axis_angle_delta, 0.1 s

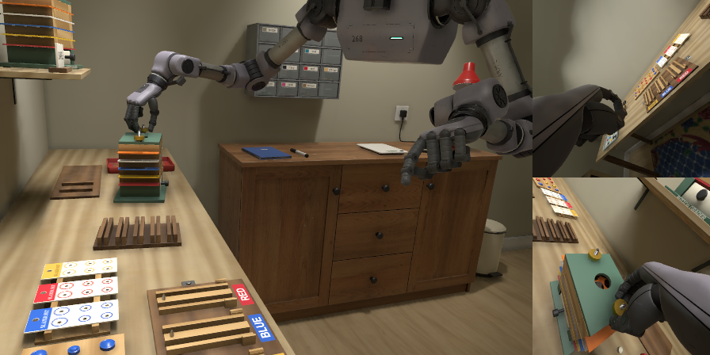R 497 -529 191, -1 -1 -100, 100 6 -1, 29, tips 14 24 124, 22 68 125, 5 69 125, -11 40 63, -27 38 57. L 471 387 220, 43 30 -86, -90 25 -36, 0, tips 32 -78 94, 26 -110 121, 5 -40 64, -11 -38 59, -27 -36 54. Base. Camera 1123 659 396, -68 -69 -26, -72 69 5

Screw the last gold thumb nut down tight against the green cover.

right position: -0.1 -0.2 0.1; rotation: 0.03 0.00 1.00 25.0; gripper: 3.0; thumb: 0.1 0.0 0.0; index: 0.0 0.0 0.0; middle: 0.0 0.1 0.0; ring: 0.0 0.0 0.1; little: 0.0 0.0 0.1
left position: 0.0 0.0 0.0; rotation: 0.79 -0.37 0.49 0.1; thumb: 0.0 0.0 0.0; index: 0.0 0.1 0.0; middle: 0.0 0.0 0.1; ring: 0.0 0.0 0.0; little: 0.0 0.0 0.0
base: 0.0 0.0 0.0
